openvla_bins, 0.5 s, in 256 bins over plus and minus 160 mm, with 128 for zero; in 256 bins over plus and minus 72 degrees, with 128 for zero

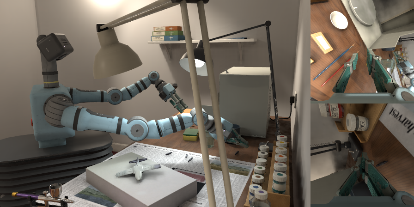R 359 160 1151, 83 48 28, -52 85 9, 0. L 142 26 1520, 65 73 -20, 32 -51 -80, 25. Camera 462, -3 -98 -22

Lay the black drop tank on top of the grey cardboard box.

125 147 136 127 141 139 0 128 128 128 128 128 128 53
